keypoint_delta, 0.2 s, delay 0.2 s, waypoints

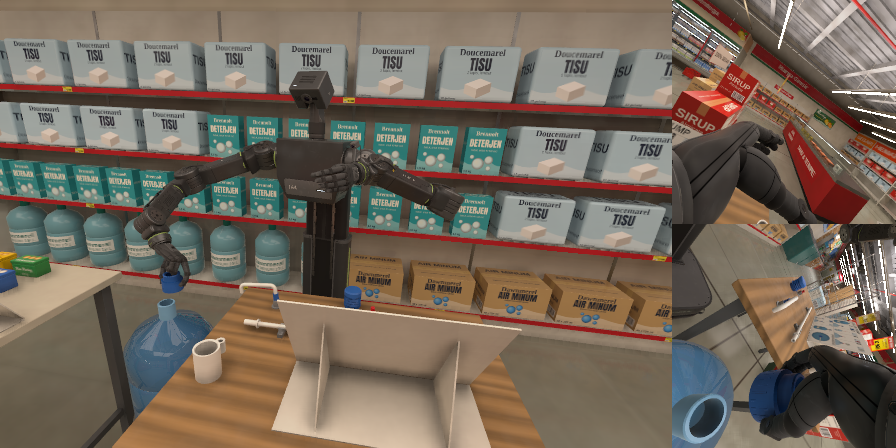R -475 479 853, -5 91 -40, 99 0 -13, 52, tips 12 6 105, 21 71 105, 5 71 105, -9 36 47, -18 35 43. L -43 123 779, -97 17 -19, -17 13 98, 81, tips 13 10 103, 18 -89 104, 3 -89 105, -11 -90 102, -24 -88 86. Base. Camera 574, 1 30 95, 100 -5 0

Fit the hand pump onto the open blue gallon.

R467523508517500494489501504t502524497i499487499m500489498r500500500l501499501 L500500500501501499501500499 B500499500
